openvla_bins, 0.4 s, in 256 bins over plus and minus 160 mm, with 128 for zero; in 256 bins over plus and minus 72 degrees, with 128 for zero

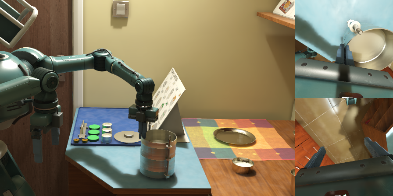R -289 148 1196, -4 95 31, 18 -30 94, 110. L -19 152 1658, -5 95 31, 95 14 -29, 2. Base. Camera 797, 5 -95 -31

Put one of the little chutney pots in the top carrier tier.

128 128 128 128 128 128 255 128 128 128 128 128 128 32 128 128 128
